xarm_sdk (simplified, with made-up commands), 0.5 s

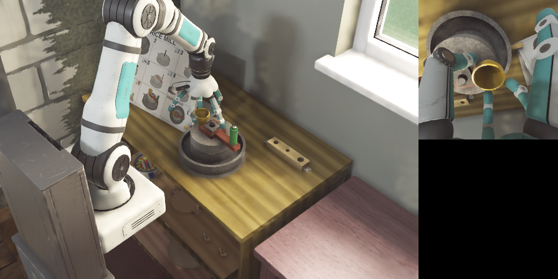R 534 150 152, -1 0 -100, 96 29 -1, 65, tips 0 -40 147, 98 -32 141, 24 33 147, -24 33 147, -95 -31 142. Base. Camera -381 -832 1199, 53 54 -66, 72 -70 0
arm.set_servo_cartesian([533.9, 149.8, 151.8, -179.6, -0.1, 106.7])
arm.set_gripper_position(349)
arm.move_thumb(0.0, -40.4, 146.6)
arm.move_index(97.8, -32.0, 140.6)
arm.move_middle(23.5, 32.9, 146.9)
arm.move_ring(-23.8, 32.8, 146.8)
arm.move_little(-95.5, -31.0, 142.2)
base.move(0.0, 0.0, 0.0)

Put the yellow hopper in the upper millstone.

arm.set_servo_cartesian([495.8, 125.1, 227.3, -179.9, -0.2, 106.9])
arm.set_gripper_position(430)
arm.move_thumb(0.0, -47.8, 146.7)
arm.move_index(113.2, -36.9, 128.3)
arm.move_middle(27.8, 38.3, 146.9)
arm.move_ring(-27.6, 38.2, 146.8)
arm.move_little(-110.8, -35.8, 131.0)
